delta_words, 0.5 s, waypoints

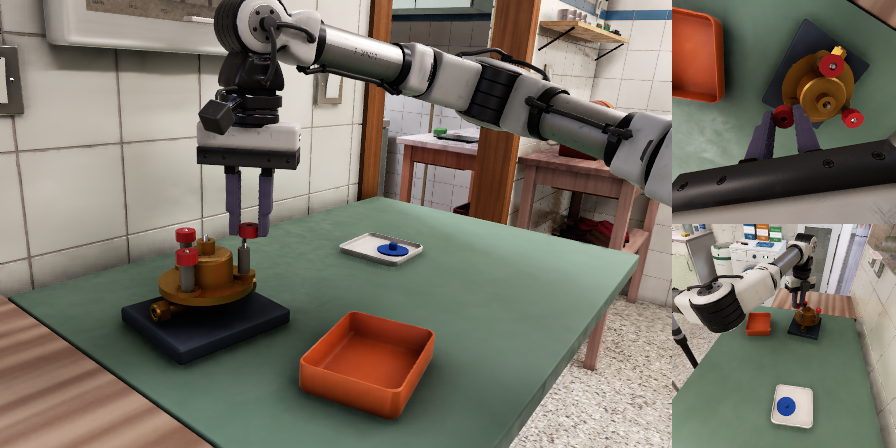R -93 186 601, 0 100 0, -100 0 2, 23. Base. Camera 1183, 2 29 96, 100 -5 0

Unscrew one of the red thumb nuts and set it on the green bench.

R right 30 down 71 near 60 cw 21 close 23 B499500500
